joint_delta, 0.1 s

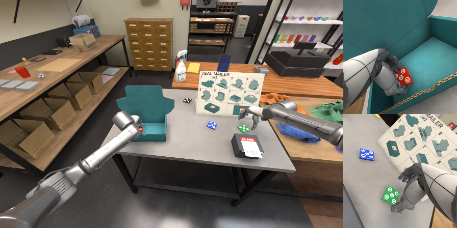R joints 51 64 -66 79 81 -33 1, 738 -434 59, 2 2 -100, 91 40 3, 82, tips 11 1 134, 25 99 135, 6 100 135, -11 100 131. L joints 26 32 -35 98 14 -72 48, 678 240 19, 2 0 -100, -100 -6 -2, 50, tips 12 -12 134, 25 -78 136, 7 -79 136, -11 -79 131. Torso joints 809. Base. Head 3 42. Camera 139 3 664, 73 4 -68, 5 -100 0

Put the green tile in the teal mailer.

R482476498474493520488484t502509500i500490500m500491500r500490500 L498499499499496504501485t501471495i499514497m500509498r500505500 B500500500
